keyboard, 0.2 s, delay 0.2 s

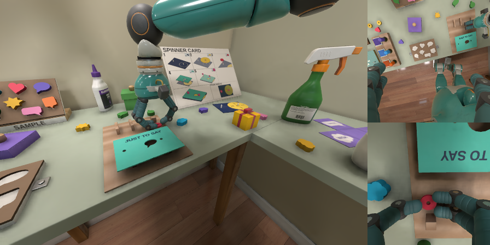R -78 184 316, 0 100 0, -84 0 -55, 14, tips 0 -18 129, 12 13 131, -12 14 130. L -293 -235 125, 0 100 0, 98 0 22, 126, tips 0 75 145, 12 -74 147, -12 -74 147. Base. Head -13 29. Camera 189, 0 48 88, 100 0 0

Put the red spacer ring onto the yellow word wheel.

R> r25 e4 x3
